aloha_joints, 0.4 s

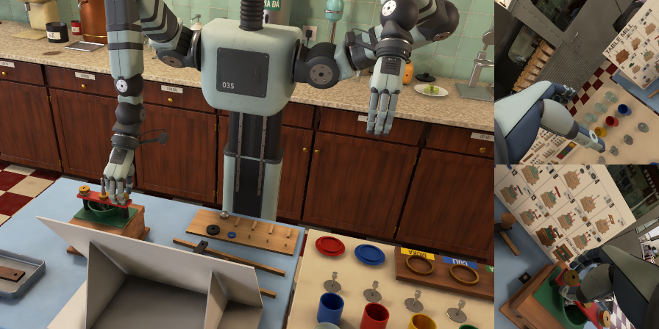R joints 137 8 6 128 7 28 -6, 464 -194 160, -1 0 -100, 100 4 -1, 32, tips 12 17 105, 20 61 105, 6 62 105, -8 34 55. L joints 170 61 47 110 79 -17 -47, 438 343 445, 0 0 -100, -100 0 0, 81, tips 13 10 103, 18 -89 104, 3 -89 105, -11 -90 102. Torso joints 814. Base. Camera 1241 282 776, -84 -19 -51, -25 97 6
[2.964, 1.064, 0.820, 1.925, 1.385, -0.290, -0.815, 1.00, 0.013, 0.010, 0.103, 0.018, -0.089, 0.104, 0.003, -0.089, 0.105, -0.011, -0.090, 0.102, 2.389, 0.142, 0.106, 2.237, 0.119, 0.481, -0.104, 0.40, 0.012, 0.017, 0.105, 0.020, 0.061, 0.105, 0.006, 0.062, 0.105, -0.008, 0.034, 0.055, 0.814, 0.000, 0.000, 0.000]

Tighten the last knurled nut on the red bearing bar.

[2.963, 1.065, 0.819, 1.923, 1.384, -0.289, -0.817, 1.00, 0.013, 0.010, 0.103, 0.018, -0.089, 0.104, 0.003, -0.089, 0.105, -0.011, -0.090, 0.102, 2.352, 0.383, -0.053, 2.054, -0.356, 0.023, -1.110, 0.40, 0.013, 0.017, 0.105, 0.020, 0.062, 0.105, 0.006, 0.062, 0.105, -0.009, 0.033, 0.055, 0.814, 0.000, 0.000, 0.000]
